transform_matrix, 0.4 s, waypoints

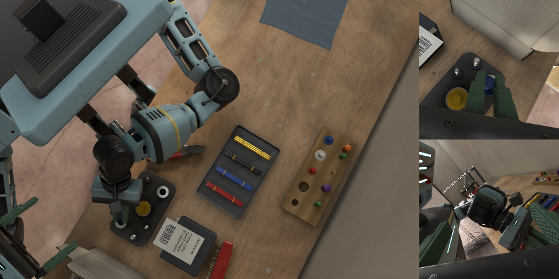R 391 -270 317, 12 99 -7, 91 -14 -39, 110. L 448 -201 116, 41 -52 -75, -77 -64 2, 12. Camera 579 -19 1055, -12 13 -99, 71 70 1
right matrix: 0.395 0.911 0.119 0.391 0.017 -0.137 0.990 -0.270 0.918 -0.389 -0.070 0.317; gripper: 0.110
left matrix: 0.489 -0.768 0.414 0.448 -0.564 -0.640 -0.522 -0.201 0.666 0.022 -0.746 0.116; gripper: 0.012

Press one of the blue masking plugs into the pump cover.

left matrix: 0.481 -0.778 0.405 0.438 -0.571 -0.628 -0.529 -0.213 0.665 0.023 -0.746 0.099; gripper: 0.000
